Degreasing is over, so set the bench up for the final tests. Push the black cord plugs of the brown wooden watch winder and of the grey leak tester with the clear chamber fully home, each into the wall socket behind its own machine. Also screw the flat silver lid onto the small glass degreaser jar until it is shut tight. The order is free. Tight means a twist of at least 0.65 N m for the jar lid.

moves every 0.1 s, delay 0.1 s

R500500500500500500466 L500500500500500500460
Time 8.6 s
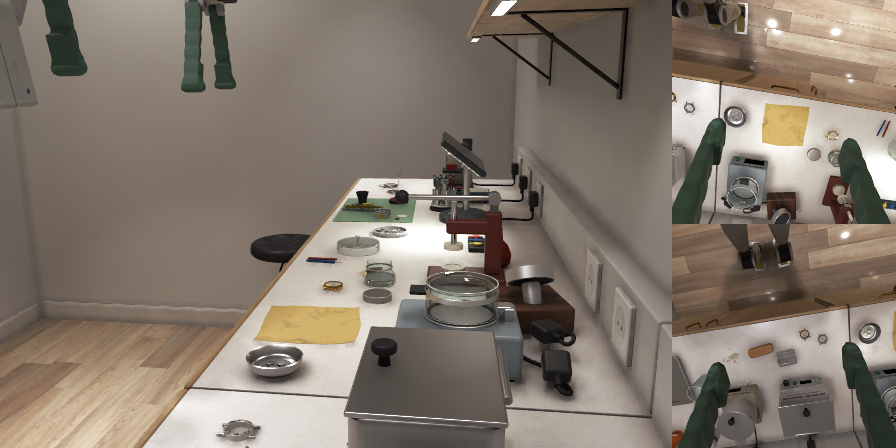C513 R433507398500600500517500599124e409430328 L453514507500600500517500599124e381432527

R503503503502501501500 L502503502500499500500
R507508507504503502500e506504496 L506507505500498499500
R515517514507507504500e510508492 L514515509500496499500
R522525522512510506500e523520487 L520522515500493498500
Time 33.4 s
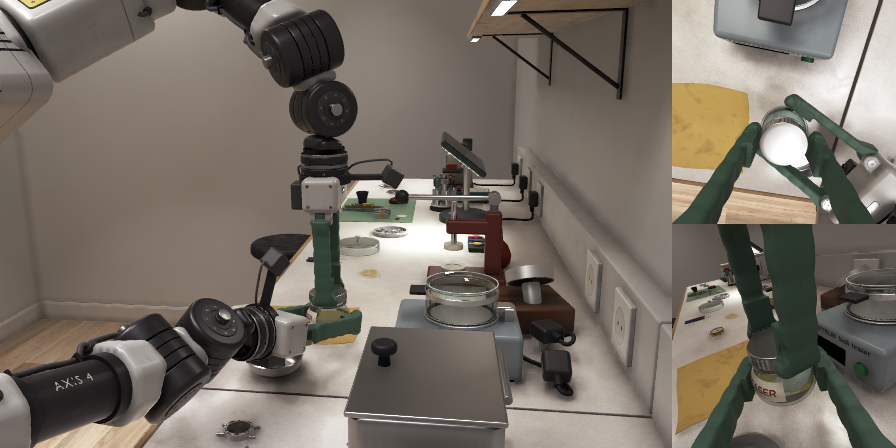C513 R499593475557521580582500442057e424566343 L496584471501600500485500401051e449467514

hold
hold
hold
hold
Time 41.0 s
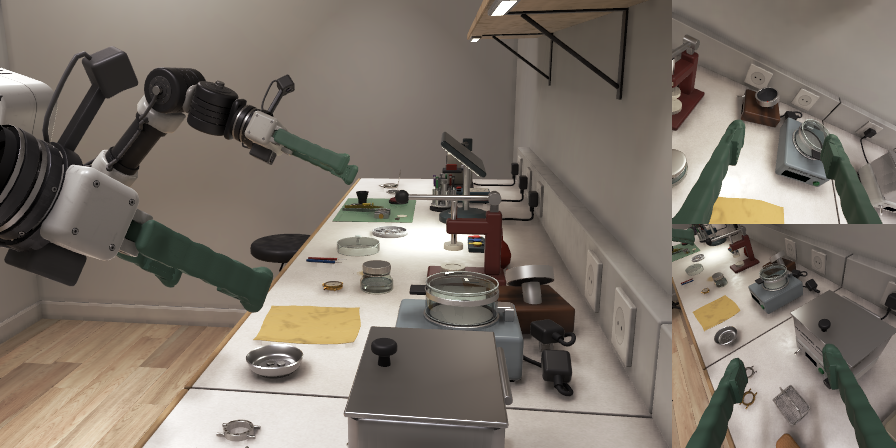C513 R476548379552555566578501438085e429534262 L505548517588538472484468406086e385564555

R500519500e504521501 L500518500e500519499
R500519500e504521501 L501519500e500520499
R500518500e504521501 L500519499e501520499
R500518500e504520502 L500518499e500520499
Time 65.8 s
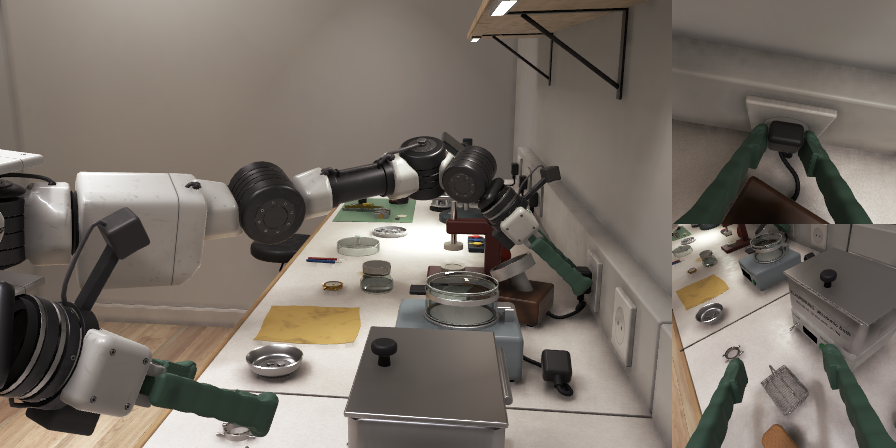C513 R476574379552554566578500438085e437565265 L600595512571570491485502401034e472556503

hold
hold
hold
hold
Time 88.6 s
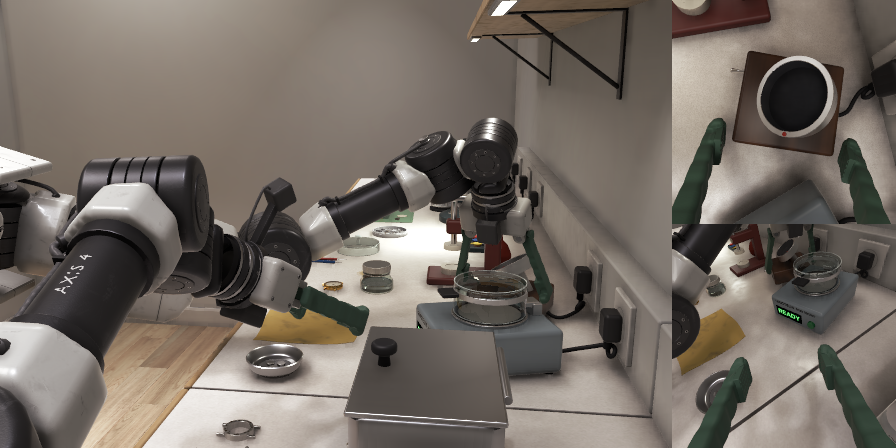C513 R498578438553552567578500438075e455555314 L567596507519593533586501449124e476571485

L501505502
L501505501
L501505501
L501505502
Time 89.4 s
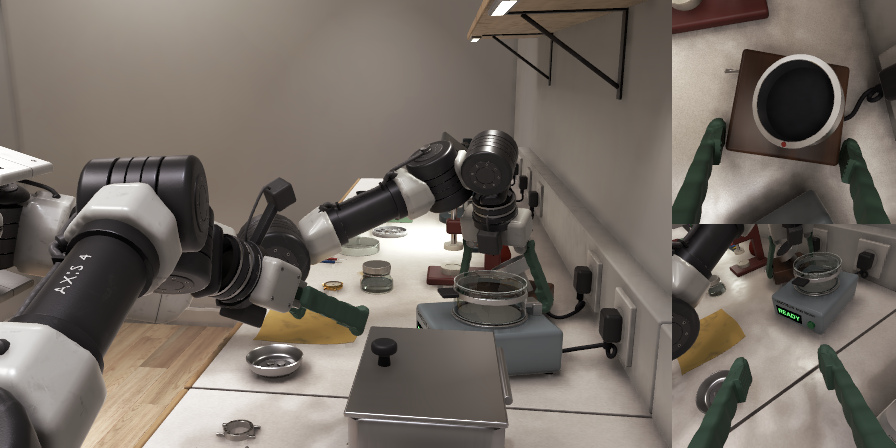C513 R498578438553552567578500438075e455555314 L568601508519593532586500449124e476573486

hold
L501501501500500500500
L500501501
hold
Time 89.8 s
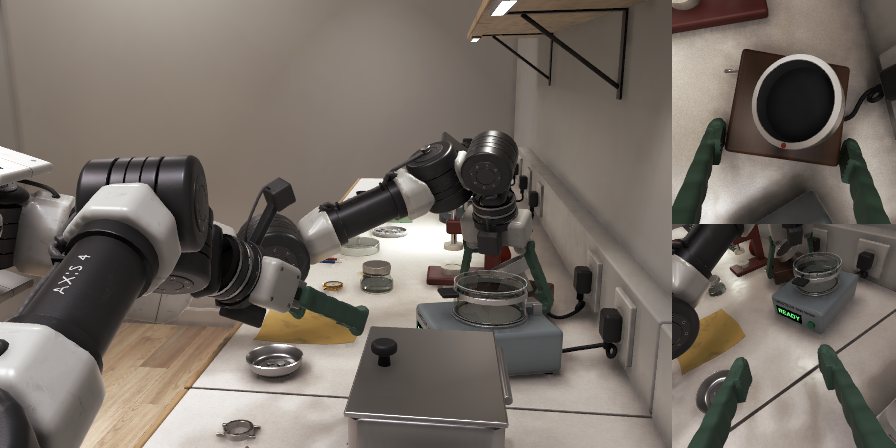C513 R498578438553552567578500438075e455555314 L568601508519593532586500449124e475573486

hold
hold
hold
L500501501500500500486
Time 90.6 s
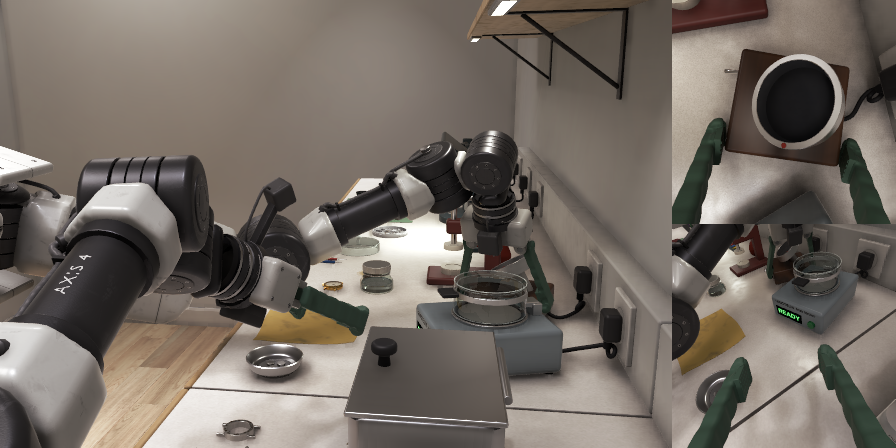C513 R498578438553552567578500438075e455555314 L568601508519593532586500449123e475573486

hold
L499501501500500501500
L499501501500501501500
L499501501500504500500
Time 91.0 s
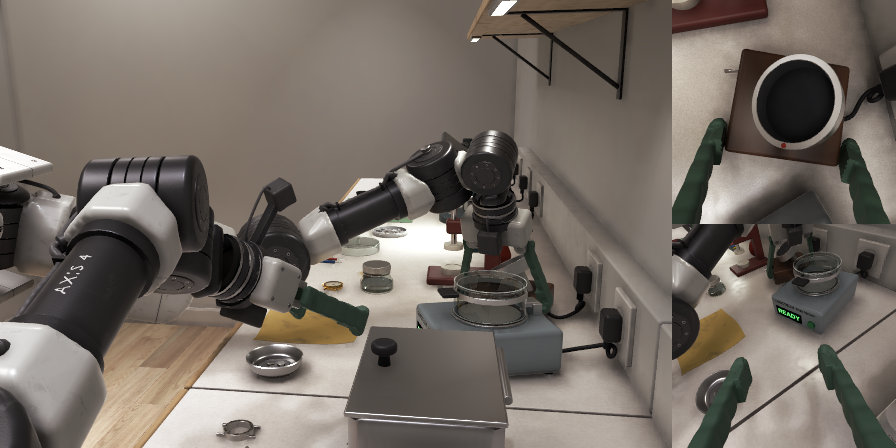C513 R498578438553552567578500438075e455555314 L568601509519593532586500449123e475573486

L499501502501507500500
L500501502500510500500
L500501502500513501500
L500501501501515501500
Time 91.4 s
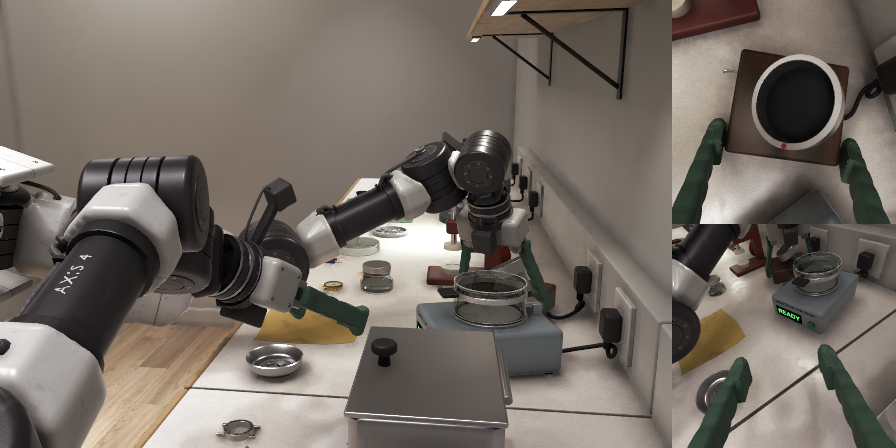C513 R498578438553552567578500438075e455555314 L568601509523593530580499441123e475575487

L500501501501513501500
L499501500501510501500
L499501499501508501500
L499501499501507501500
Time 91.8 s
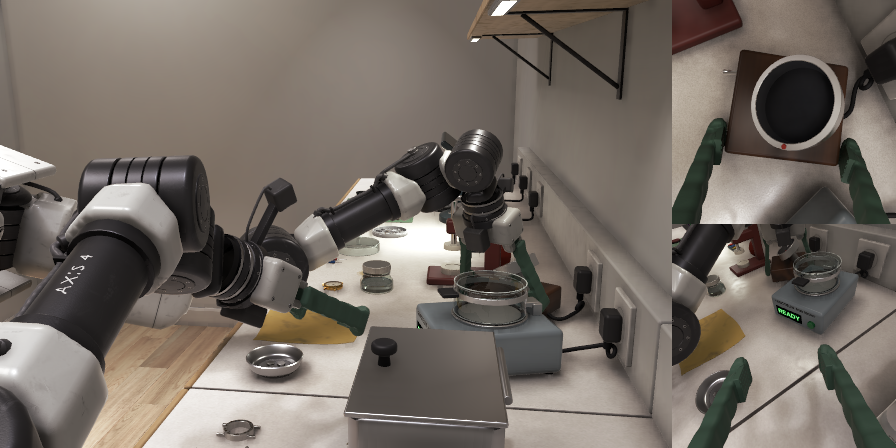C513 R498578438553552567578500438075e455555314 L568601510527593526571499430123e474577488

L499501499501507501500
L499501499501507501500
L499501499501507501500
L499501499501507501500
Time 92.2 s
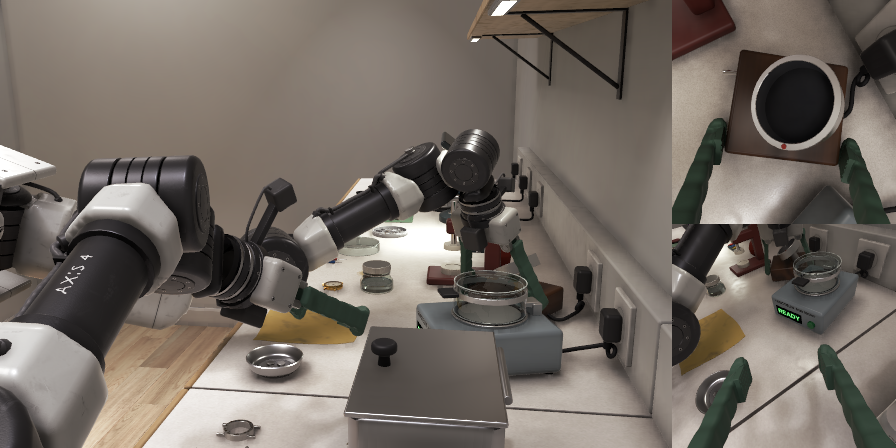C513 R498578438553552567578500438075e455555314 L568601511528593524567499426123e474577488

L499501499501507501500
L499501499501507501500
L499501498501507501500
L499501498501507501500
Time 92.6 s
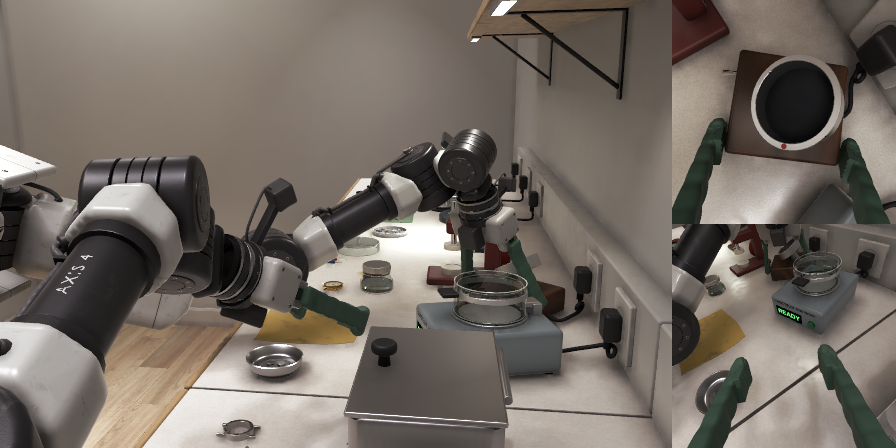C513 R498578438553552567578500438075e455555314 L568601511530593523563499422123e474577488

L499501498501507501500
L499501499501507501500
L499501499501507501500
L498501499501506501500
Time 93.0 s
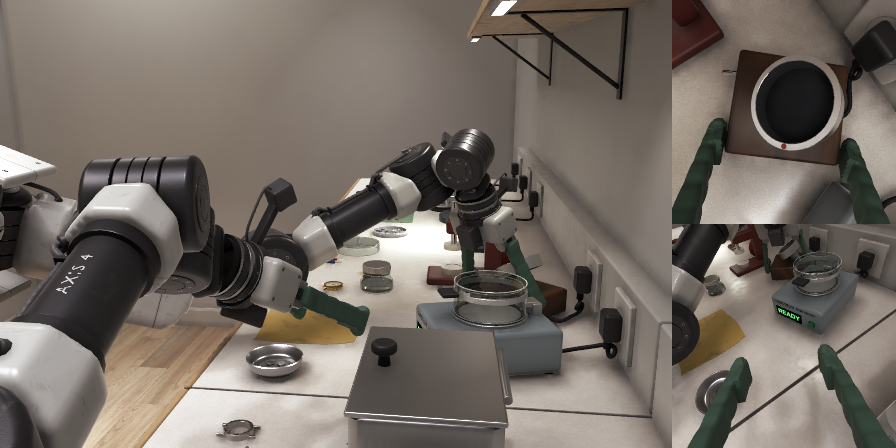C513 R498578438553552567578500438075e455555314 L568601511531593521558499419123e474577488

L498501499501506501500
L499501499501507501500
L499501499501507501500
hold
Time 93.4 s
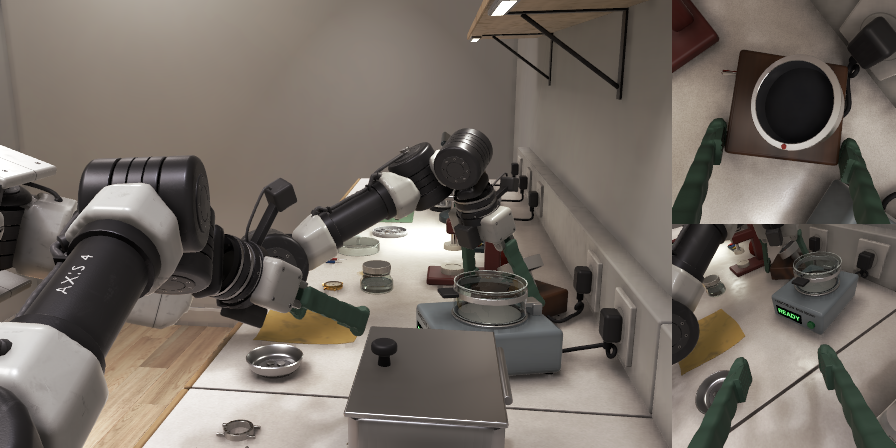C513 R498578438553552567578500438075e455555314 L568601511532593519554499416123e474577489

L499501499501505501500
L499501499501506500500
L499501499501506500500
L499501499501506501500
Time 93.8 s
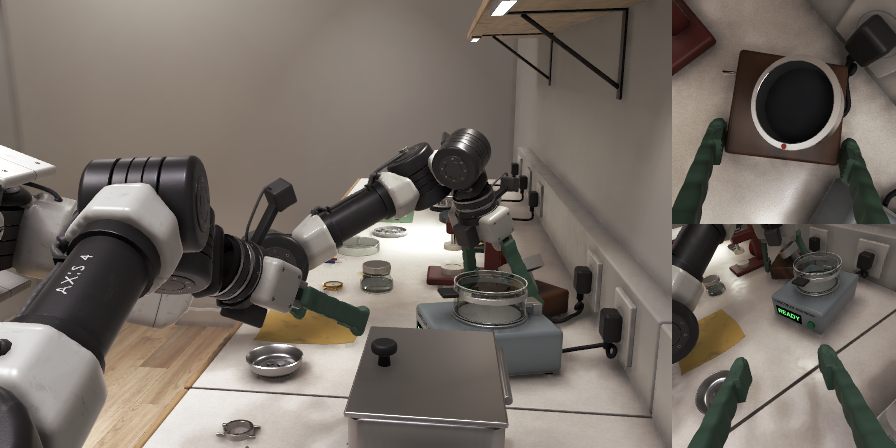C513 R498578438553552567578500438075e455555314 L568601512533593519552499414123e474577489

L499501499501507501500
L499501499501508501500
L499501499501507501500
hold
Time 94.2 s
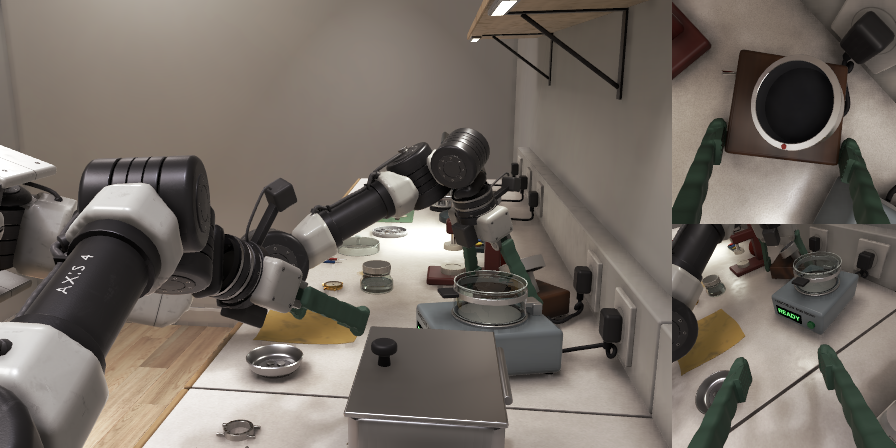C513 R498578438553552567578500438075e455555314 L569601512533593517547499412123e474577489

hold
hold
L499501498
L500501497501505500500
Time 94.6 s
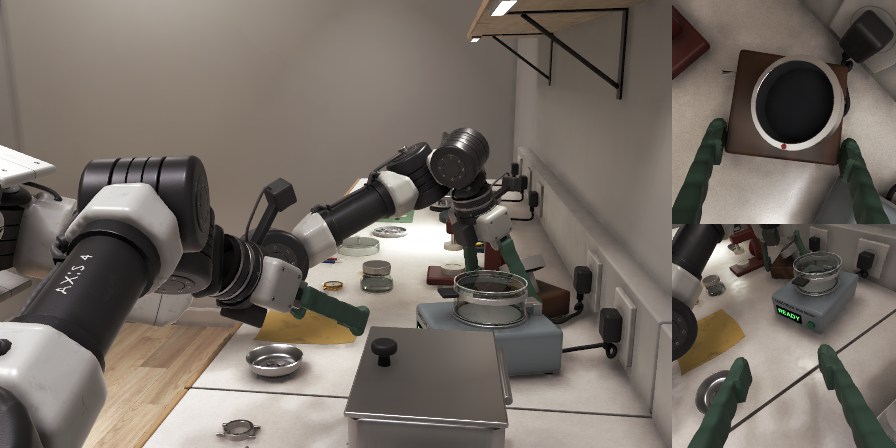C513 R498578438553552567578500438075e455555314 L569601512533593516547499412123e474577489

L501501495
L501501494
L502501493501505501500
hold
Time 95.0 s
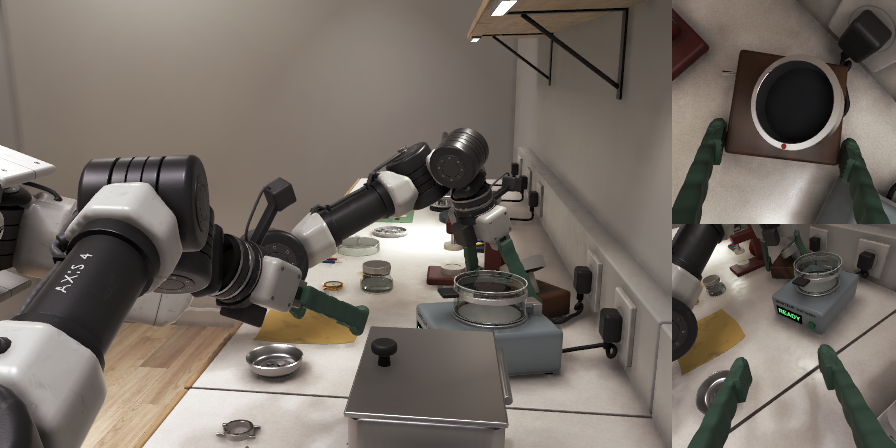C513 R498578438553552567578500438075e455555314 L569601512534593516545499411123e474577489

L502502493
hold
hold
L502502492
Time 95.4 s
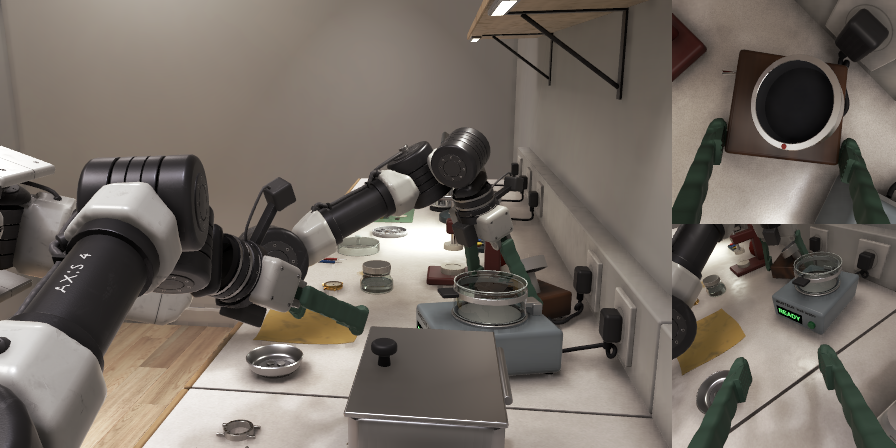C513 R498578438553552567578500438075e455555314 L569601512533593516544499410122e474576489

L503502491
L503502490
L503502491
L502502492
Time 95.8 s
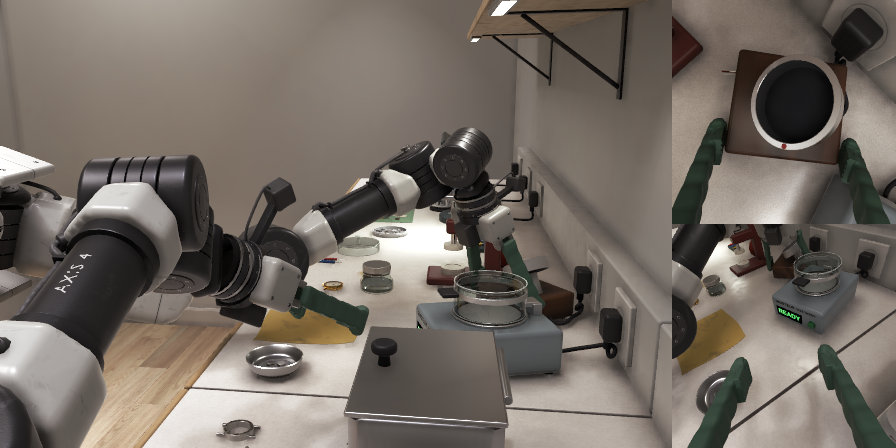C513 R498578438553552567578500438075e455555314 L570601510533593516544499410122e474575489

hold
L501502496501502500500
L500502499500501500510
hold
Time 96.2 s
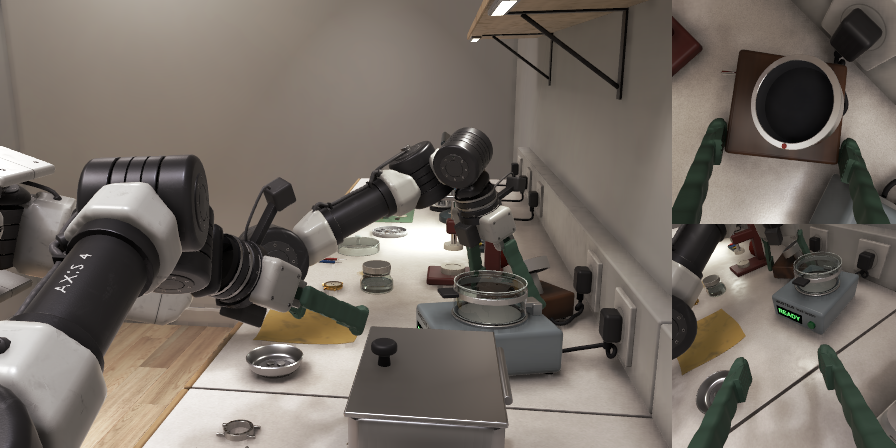C513 R498578438553552567578500438075e455555314 L570601510534593516545499411122e474575489

L500501500501502501500
hold
L500499500
L500500500
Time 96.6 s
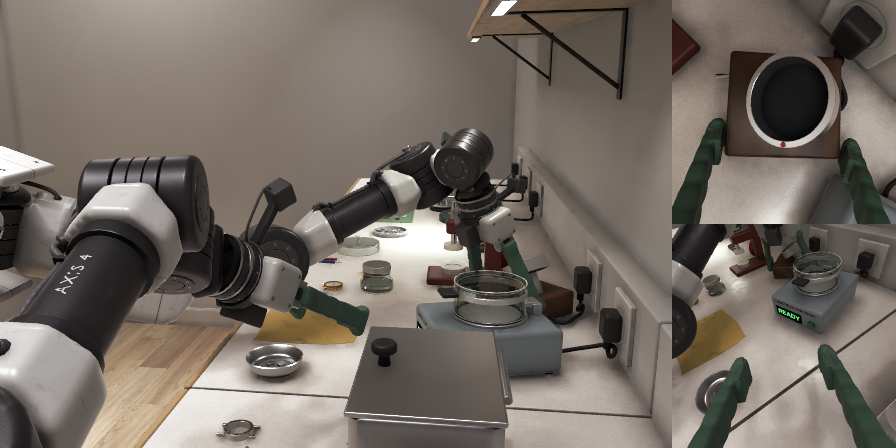C513 R498578438553552567578500438075e455555314 L570601510533593516544500410124e474575489

hold
hold
hold
L501500501500497500500
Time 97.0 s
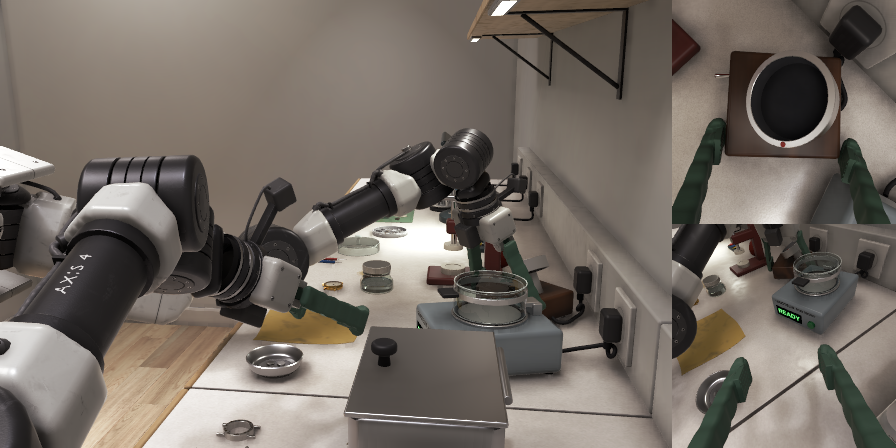C513 R498578438553552567578500438075e455555314 L570601510533593516544500410124e474575489

L502501502500492500500
L502501503500492500486
hold
hold
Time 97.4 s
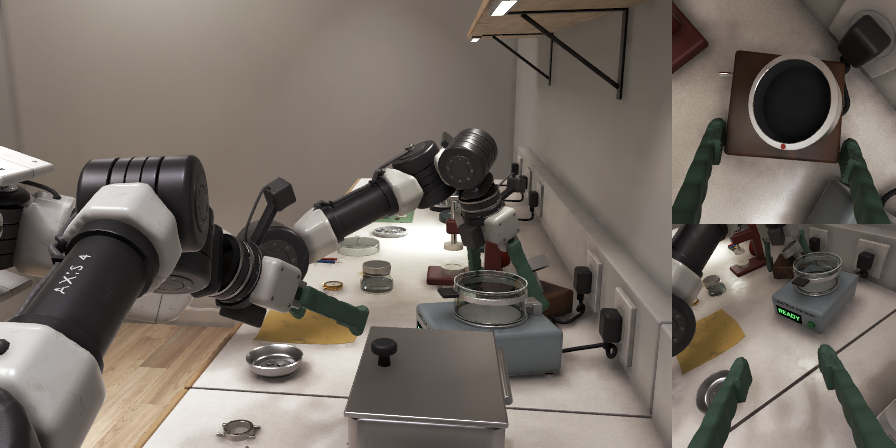C513 R498578438553552567578500438075e455555314 L570601511532593518551500414124e474574490

L501501501500499500500
hold
hold
L500501500500502500500
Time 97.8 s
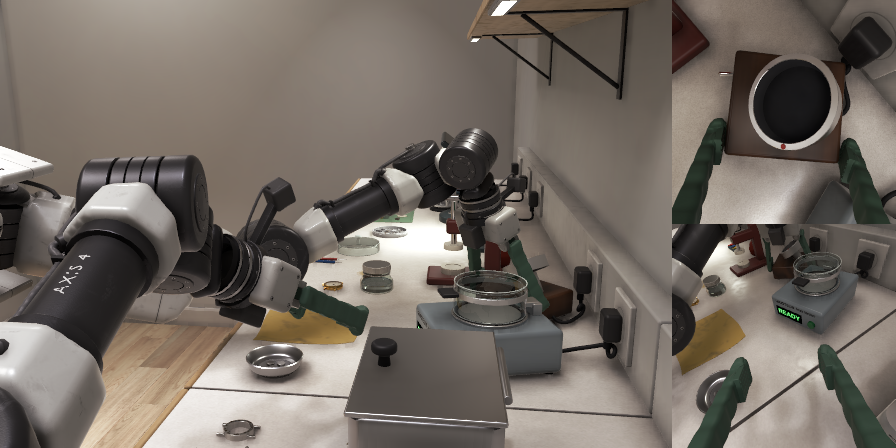C513 R498578438553552567578500438075e455555314 L570601511532593519552500414123e474574490

L500501497500505500500
L500501495500507500500
L500501492499508500500
L501501491500508500500
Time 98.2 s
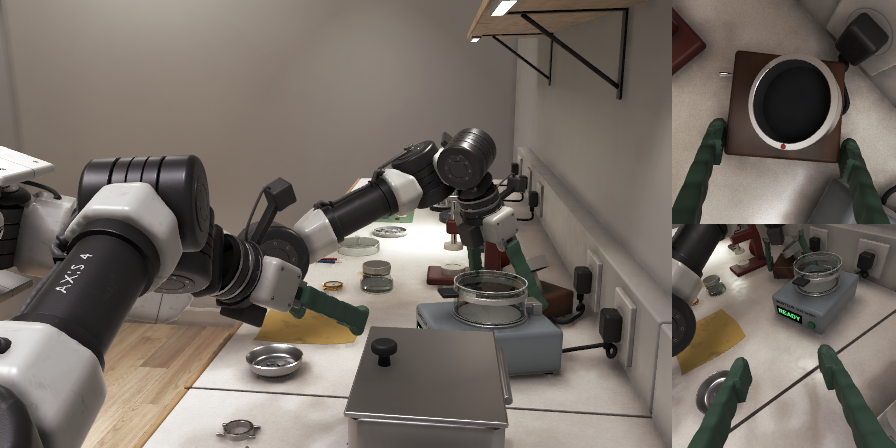C513 R498578438553552567578500438075e455555314 L570601511532593517548500412123e474574489

L504501492500506499500
L505501493
L507501492
L508501492
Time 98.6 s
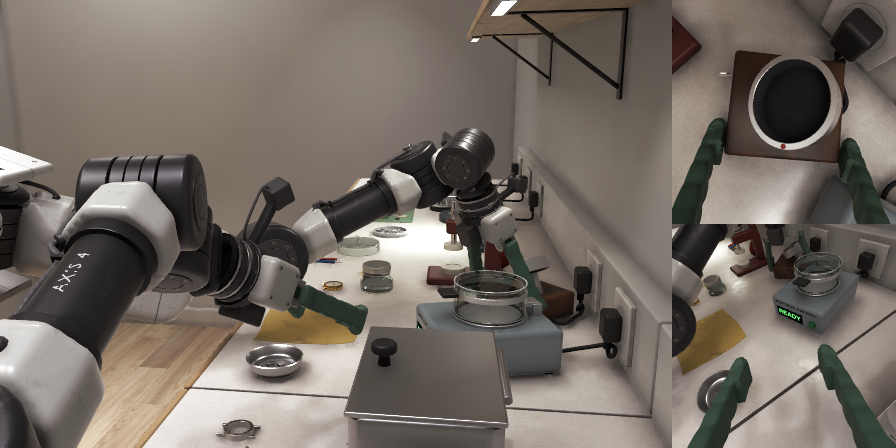C513 R497578438553552567578500438075e455555314 L570601510533593516545500411122e474575489

L502501499500500500500
hold
hold
hold
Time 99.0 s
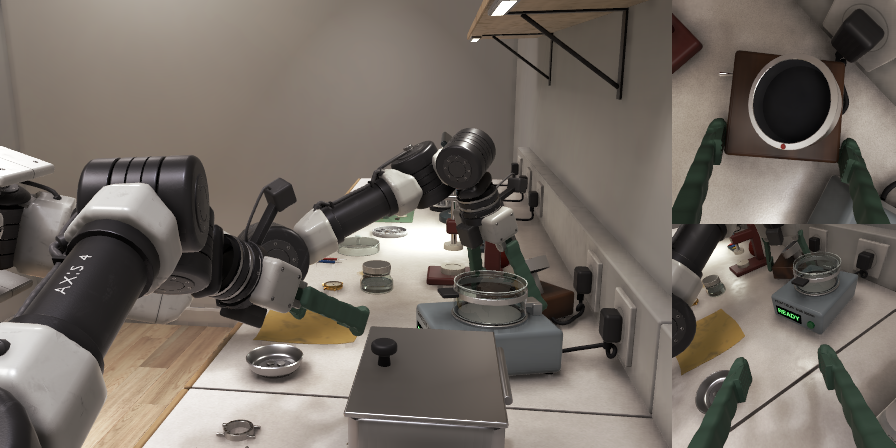C513 R498578438553552567578500438075e455555314 L570601510532593517546500411122e474575489

hold
hold
L500501500500501500510
L499501501500500500500
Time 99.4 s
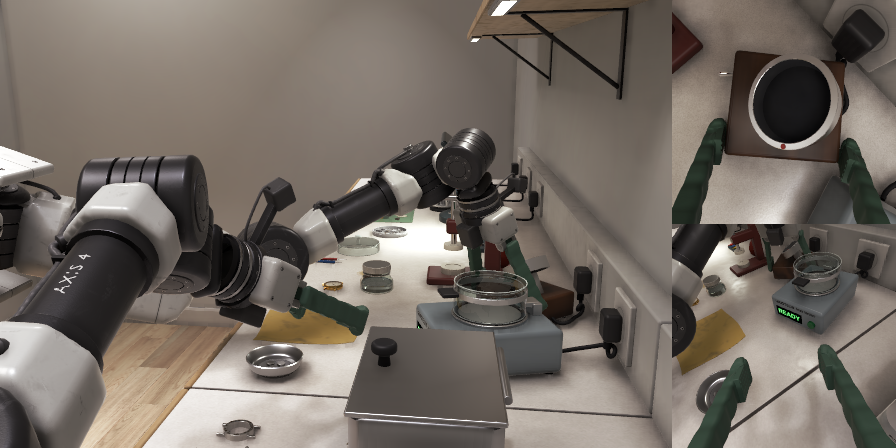C513 R498578438553552567578500438075e455555314 L570601510533593517547500412122e474575489

L500501502500498500500
L501500503500496499500
L501499503500497499500
hold
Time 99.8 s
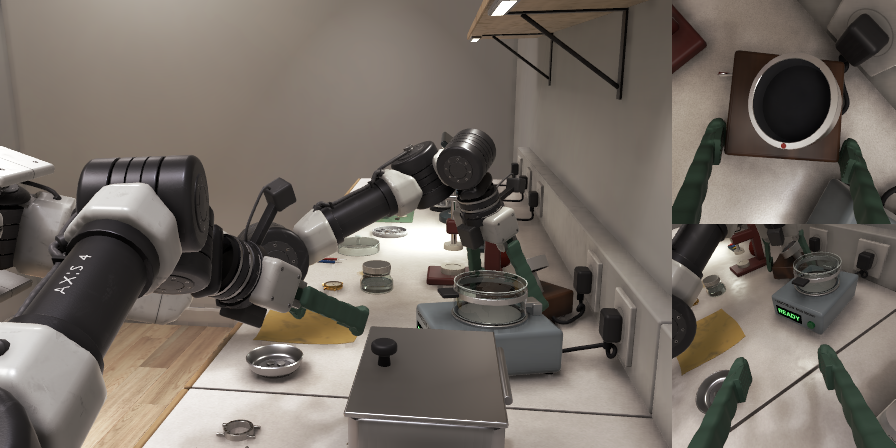C513 R498578438553552567578500438075e455555314 L570601511533593518550499413124e474575489

hold
hold
L501500501500498500500
L502500503500494500500
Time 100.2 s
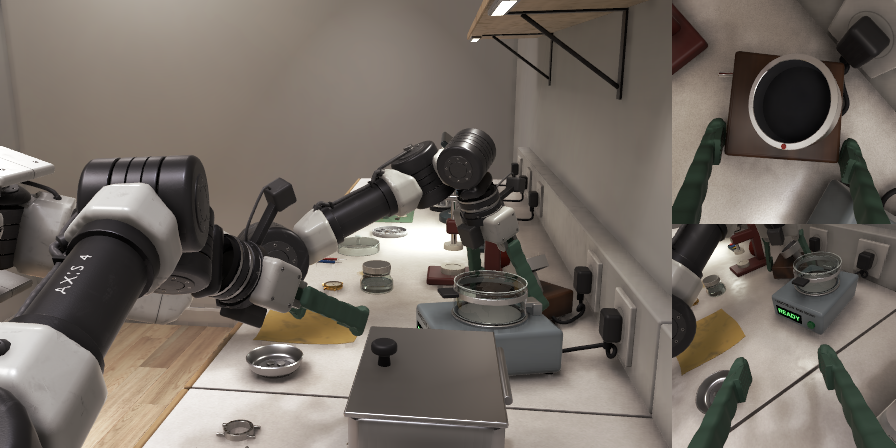C513 R498578438553552567578500438075e455555314 L570601511533593518550499414124e474575490

L502500503500494500500
L501500502501497500500
hold
L500500501500499500500
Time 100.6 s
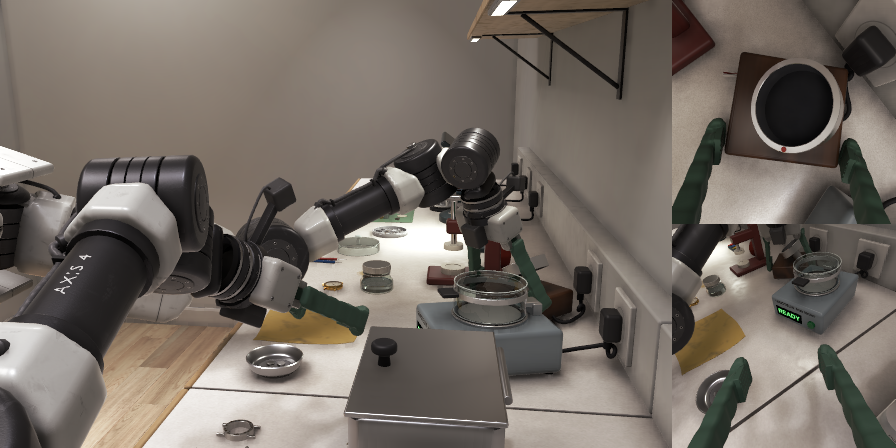C513 R498578438553552567578500438075e455555314 L571600511531593521556500417124e474574490

L500500501500499500486
hold
hold
hold
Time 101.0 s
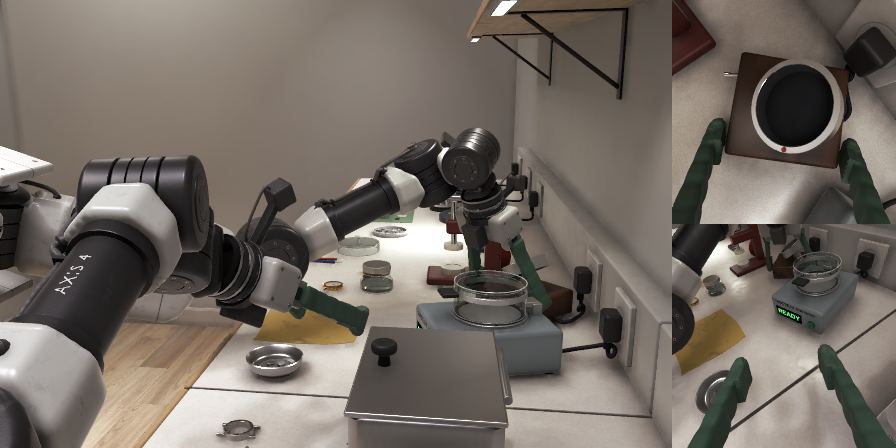C513 R498578438553552567578500438075e455555314 L571601512531593521556500417123e474574490

hold
hold
hold
hold
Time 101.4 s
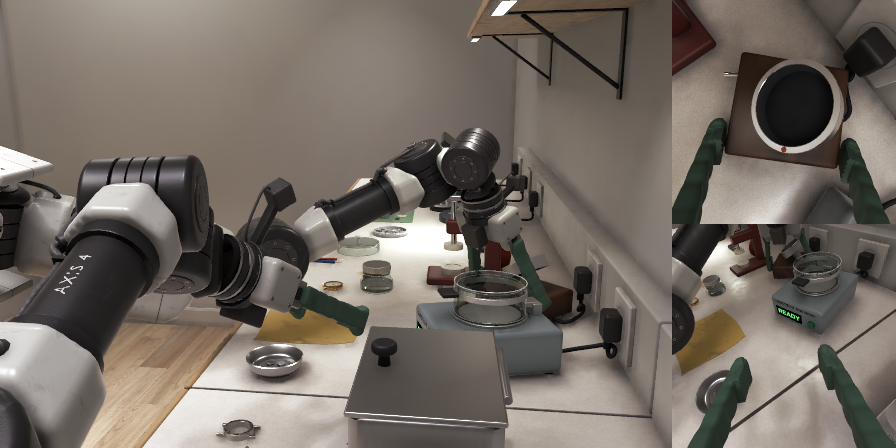C513 R498578438553552567578500438075e455555314 L571600512531593521556500417122e474574490

hold
hold
L499500499500501500500
L498500497500503500500
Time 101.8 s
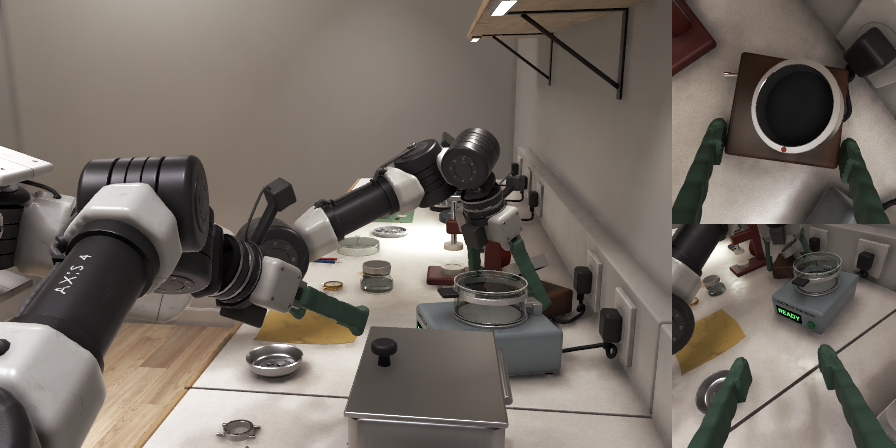C513 R498578438553552567578500438075e455555314 L571600512531593521556500417122e474574490

L496500496500505500500
L496500494500507500500
L497501492500507500500
L498501491500507501500
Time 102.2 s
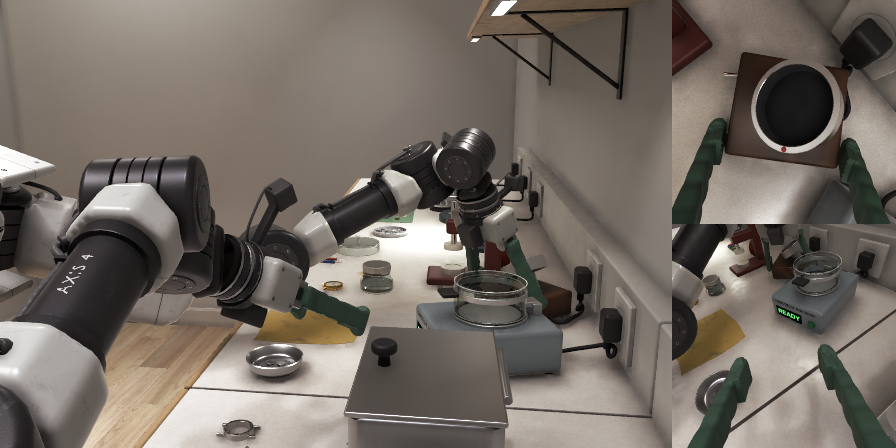C513 R498578438553552567578500438075e455555314 L570600511533593519551500414122e474576489

L499501491500508501500
L499500491500508500500
L499500491500507500500
hold
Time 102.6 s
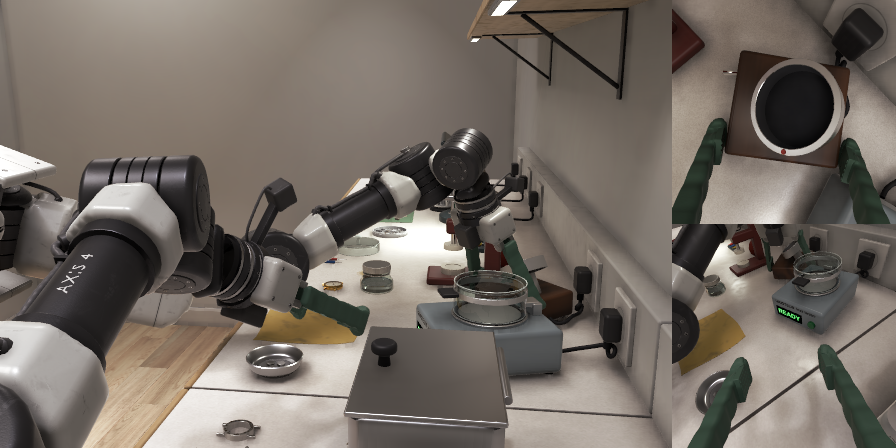C513 R498578438553552567578500438075e455555314 L569600510534593517546500411122e474577488

hold
L501500493
L503500493
L505500493
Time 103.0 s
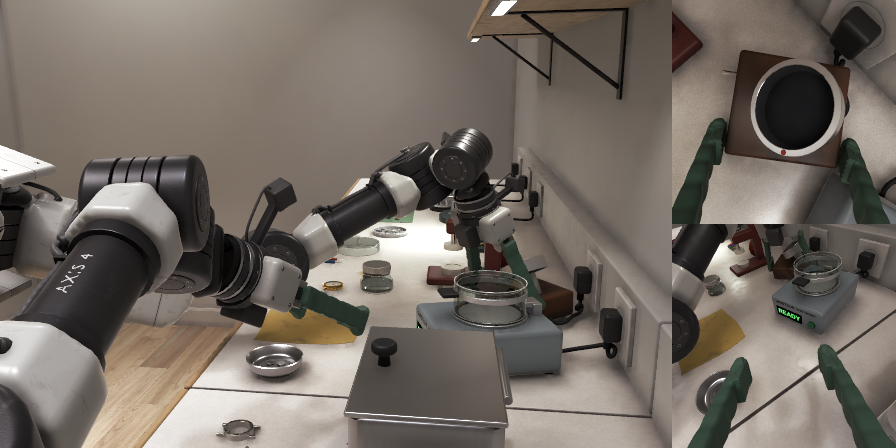C513 R498578438553552567578500438075e455555314 L569601509533593517546500411122e474577488

L507500493
L506500494
L504500494
hold
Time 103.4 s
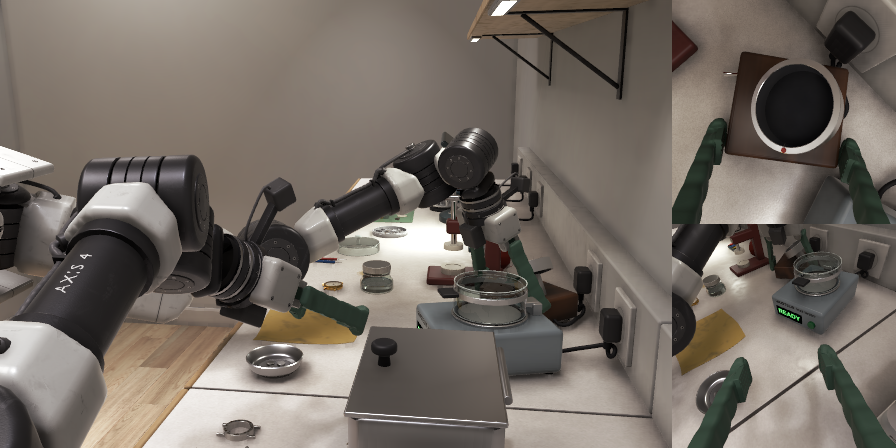C513 R498578438553552567578500438075e455555314 L571600509533593517546500411122e475574489

L502500496
L501500497500502500500
L501500498
L500500499500501499500
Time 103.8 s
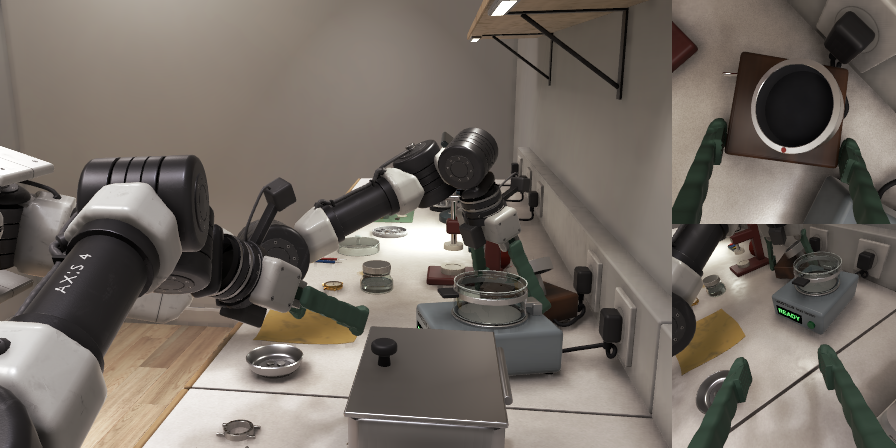C513 R498578438553552567578500438075e455555314 L571600509533593517546500411122e475574489

L500500500
L500500499500501500500
hold
hold
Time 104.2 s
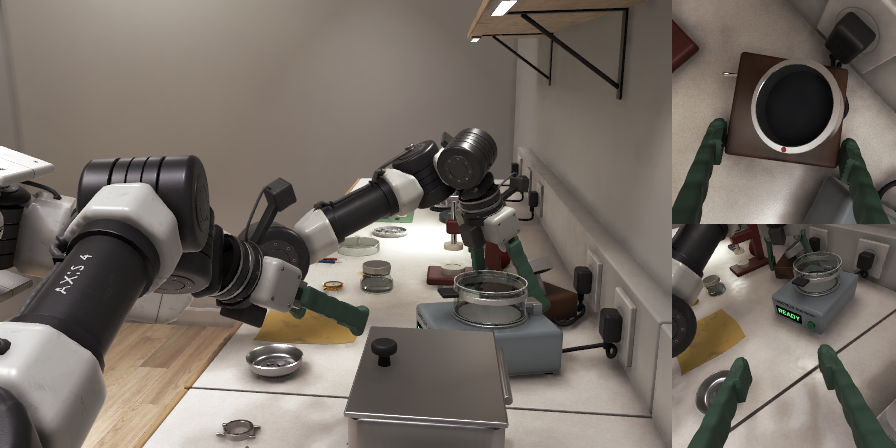C513 R498578438553552567578500438075e455555314 L571600509534593517546500411122e475575489

L500500500500501500510
L500500501500500500500
hold
hold
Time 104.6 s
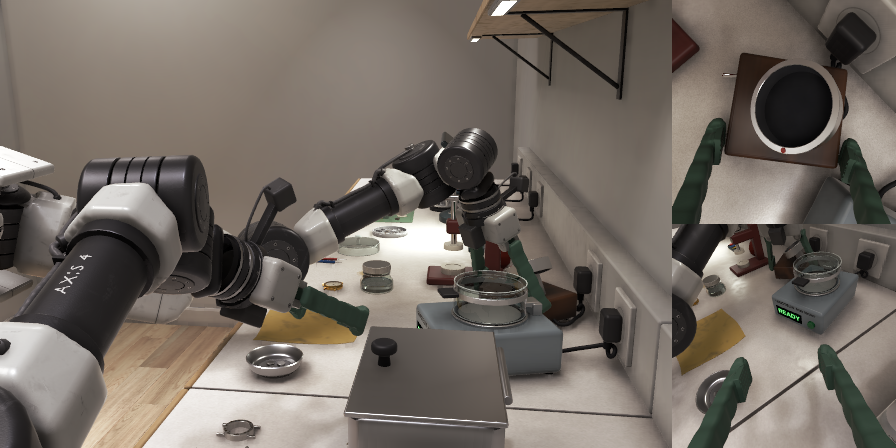C513 R498578438553552567578500438075e455555314 L571600509534593517547500412124e474574489

hold
L500500500
L500499500
L500496500
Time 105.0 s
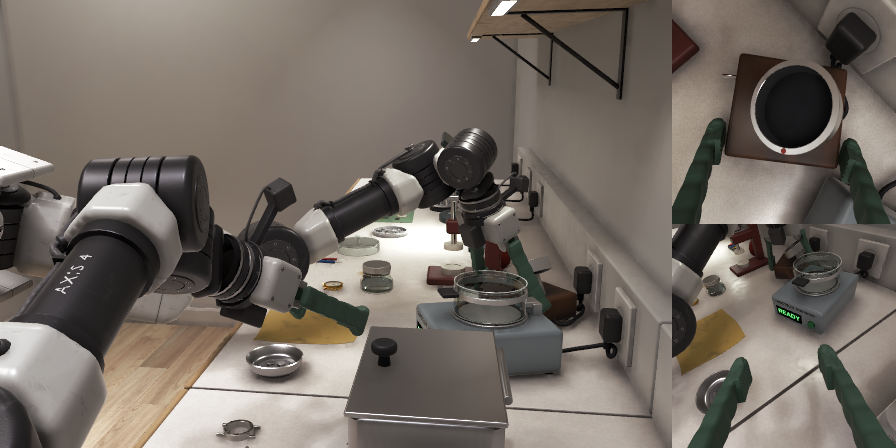C513 R498578438553552567578500438075e455555314 L571600509534593517546500411124e474574489

L499493500
L499489499500500499500
L500483500501500498500
L500477500502500497500
